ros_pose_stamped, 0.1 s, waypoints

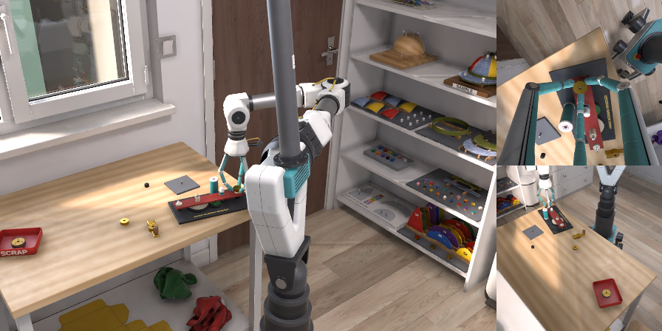R 336 -361 833, 0 0 -100, -6 100 0, 23, tips 0 -17 199, 19 7 199, -13 11 199. Base. Camera -378 1152 1854, 35 -80 -49, -91 -41 1
pose: {position: {x: 0.3358, y: -0.3613, z: 0.8327}, orientation: {x: -0.030, y: 1.000, z: -0.001, w: 0.001}}
gripper: {position: 0.0233}
thumb: {thumb_x: 0.0000, thumb_y: -0.0172, thumb_z: 0.1992}
index: {index_x: 0.0186, index_y: 0.0073, index_z: 0.1991}
middle: {middle_x: -0.0129, middle_y: 0.0111, middle_z: 0.1987}
base: {forward: 0.0000, left: 0.0000, turn_left: 0.000}

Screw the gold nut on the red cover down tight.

pose: {position: {x: 0.3343, y: -0.3606, z: 0.8327}, orientation: {x: 0.133, y: 0.991, z: -0.001, w: 0.001}}
gripper: {position: 0.0082}
thumb: {thumb_x: 0.0000, thumb_y: -0.0047, thumb_z: 0.1956}
index: {index_x: -0.0008, index_y: 0.0024, index_z: 0.1926}
middle: {middle_x: -0.0031, middle_y: -0.0024, middle_z: 0.1938}
base: {forward: -0.0002, left: 0.0010, turn_left: 0.000}
